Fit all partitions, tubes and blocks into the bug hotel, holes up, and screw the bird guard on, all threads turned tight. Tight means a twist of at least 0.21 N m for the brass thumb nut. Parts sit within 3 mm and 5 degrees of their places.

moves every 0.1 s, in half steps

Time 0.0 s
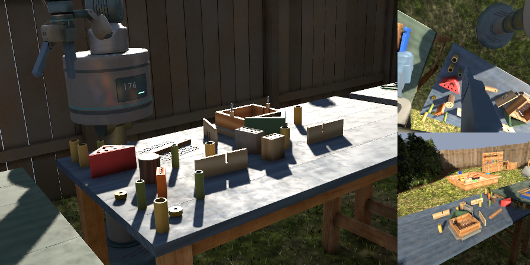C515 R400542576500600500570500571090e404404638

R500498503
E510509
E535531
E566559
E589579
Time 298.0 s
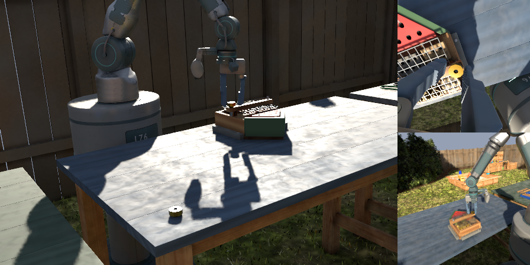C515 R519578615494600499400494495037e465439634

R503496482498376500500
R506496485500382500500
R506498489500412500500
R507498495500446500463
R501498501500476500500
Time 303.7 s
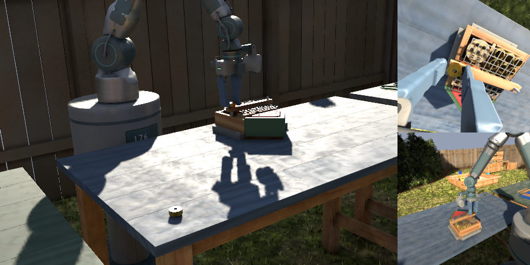C515 R527578618503600503571495570037e466440634

R484498510502386501500
R481498508500386500500
R479496504500386500500
R480496502501386502500
R480498498500386502500
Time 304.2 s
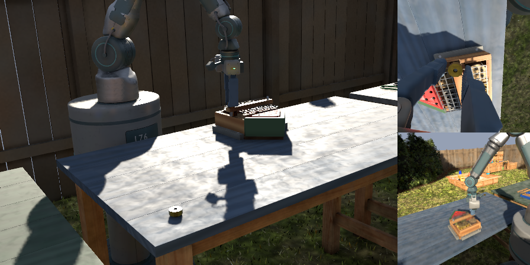C515 R523578620498600505479495598037e465439634

R481498494500386502500
R482498492499392502500
R489498491499418502500
R495498493500448500463
R499498496500476500500
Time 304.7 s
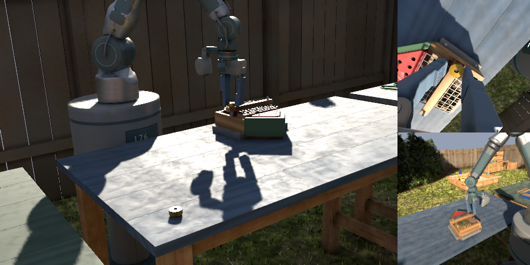C515 R521578618495600502420495559029e465439634

hold
R497498500
hold
hold
R498496501500522500500
R501496504500546500500
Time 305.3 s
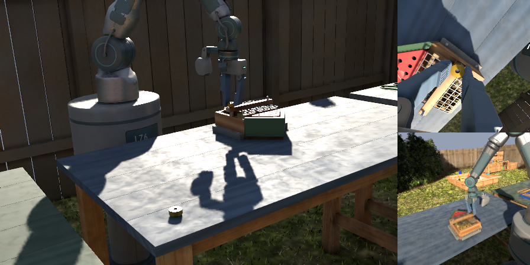C515 R521578618495600503422495562027e465440634

R505496506499578498500
R507496507499600499500
R511496506500610497500
R512496504501612498500
R512496501501614498500
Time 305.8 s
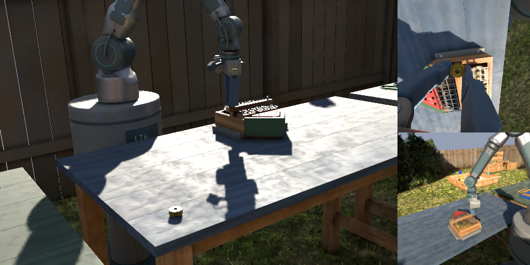C515 R524578619499600505493495600027e466440634

R512496499500614498500
R512496497500614498500
R511496494499614498500
R509496492499614498500
R508496491500608497500
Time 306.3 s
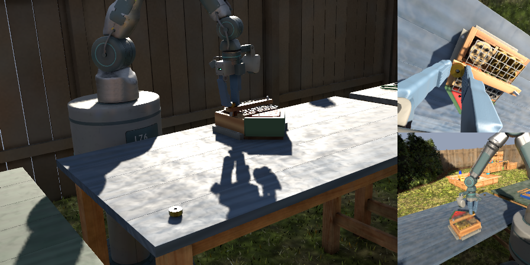C515 R526578617503600503580496560027e466440633

R505496494500586497500
R503496495499562497500
R503496497499550497500
R503496497499544498500
R502496498498528498500
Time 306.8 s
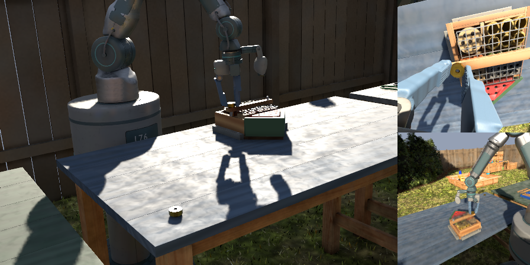C515 R527578615505600500600495507027e466440633

hold
hold
hold
R502496502500512498500
R502496500500522498500
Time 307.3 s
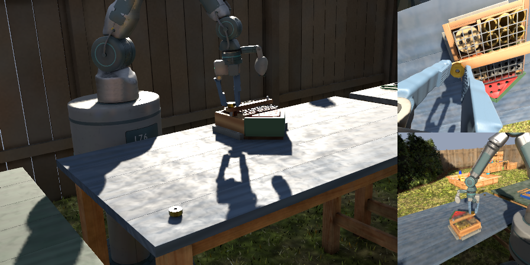C515 R527578615505600500600495499027e466440633

R502496500500518498500
hold
hold
R506496502500514496500
R508496501500524496500
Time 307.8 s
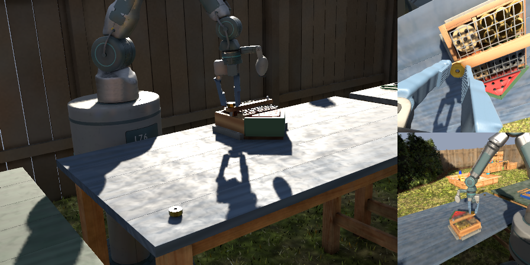C515 R527578614505600499599495489027e466440633

R508496503500520496500
hold
hold
R507496503500502498510
R506496501500502498508
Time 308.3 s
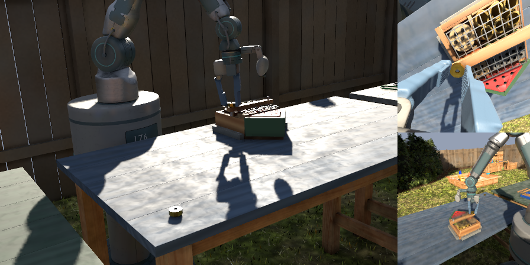C515 R527578614505600499598495482028e466440634

R506496501
R500496500
hold
hold
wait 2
R495482493
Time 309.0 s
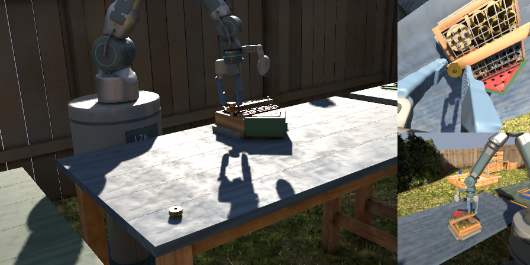C515 R528578614506600499598494481035e466440634

R492466481500500500503
R486462456
R479470431
R472478404
R467484386500500498500
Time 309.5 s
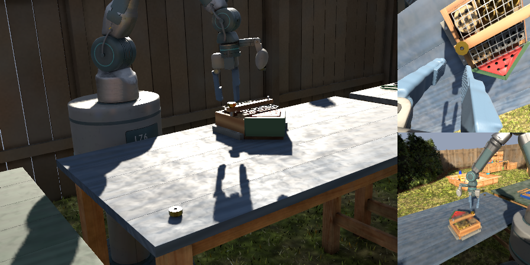C515 R525571601506600499598494481038e460438630

R463490377
R462494375
R462496375
R463498375498502498500
R463498375
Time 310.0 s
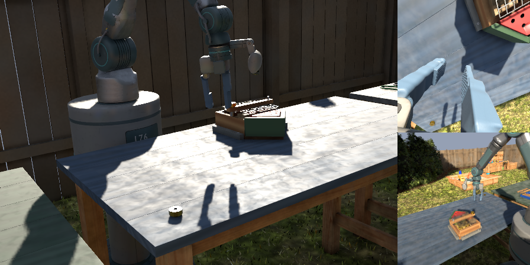C515 R516569569508600499598492481038e457440616

R464498374
R465498374
R464498375498500498500
R464498375
R464498375498502498500
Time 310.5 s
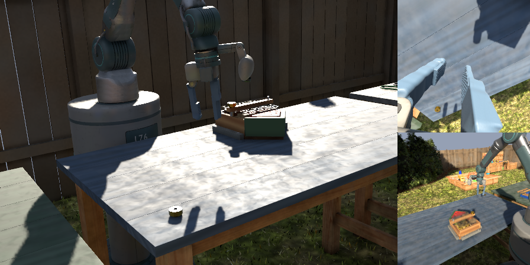C515 R507569537509600499598491480038e455447600

R466500376498502498500
R466498376
R465498376
R465498376498500498500
R465500376
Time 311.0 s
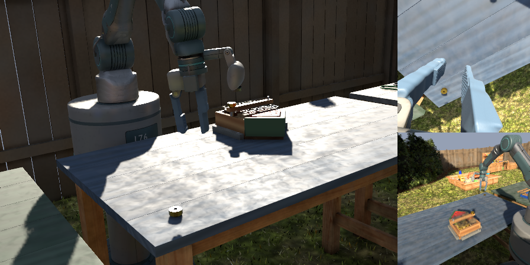C515 R498570505511599499597489480038e453460582

R465502376496502499500
R467512378496502499500
R468524384
R473540397498500498500
R476552413
